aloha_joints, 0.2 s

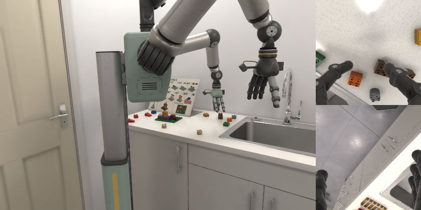R joints -32 144 40 120 -59 33 73, 463 -232 293, 0 0 -100, 0 100 0, 126, tips 0 -75 145, 23 74 147, 0 74 147, -23 74 147. L joints 107 3 128 87 54 18 87, 519 489 80, 0 -3 -100, 6 100 -3, 48, tips 0 34 145, 23 -102 130, 0 -32 147, -23 -103 129. Torso joints 855. Base. Camera 24 -1033 468, 6 97 -22, 100 -7 -3
[1.862, 0.048, 2.225, 1.517, 0.951, 0.321, 1.519, 0.38, 0.000, 0.034, 0.145, 0.023, -0.102, 0.130, 0.000, -0.032, 0.147, -0.023, -0.103, 0.129, -0.566, 2.521, 0.700, 2.098, -1.036, 0.576, 1.282, 1.00, 0.000, -0.075, 0.145, 0.023, 0.074, 0.147, 0.000, 0.074, 0.147, -0.023, 0.074, 0.147, 0.855, 0.000, 0.000, 0.000]

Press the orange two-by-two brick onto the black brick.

[1.807, 0.042, 2.254, 1.342, 0.967, 0.367, 1.528, 0.38, 0.000, 0.034, 0.145, 0.023, -0.102, 0.129, 0.000, -0.032, 0.147, -0.023, -0.102, 0.130, -0.565, 2.521, 0.700, 2.097, -1.036, 0.578, 1.282, 1.00, 0.000, -0.075, 0.145, 0.023, 0.074, 0.147, 0.000, 0.074, 0.147, -0.023, 0.074, 0.147, 0.854, 0.000, 0.000, 0.000]
